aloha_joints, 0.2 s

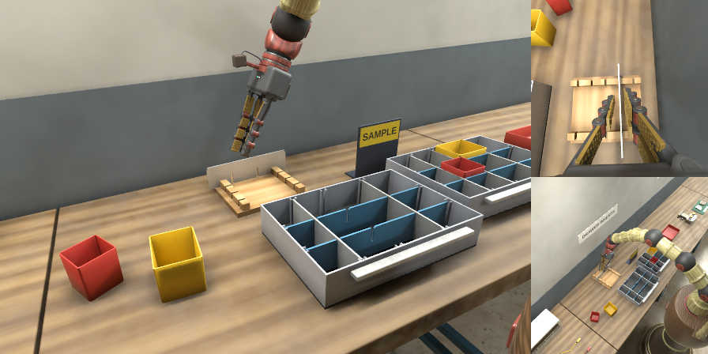R joints 14 62 10 62 34 54 61, 781 -52 95, 6 45 -89, 99 -13 0, 18. Torso joints 402. Camera 143 322 369, 75 -50 -43, -57 -82 -5
[0.239, 1.090, 0.170, 1.084, 0.598, 0.942, 1.069, 0.14, 0.402]

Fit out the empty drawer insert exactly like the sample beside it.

[0.237, 1.116, 0.178, 1.069, 0.602, 0.918, 1.057, 0.14, 0.402]
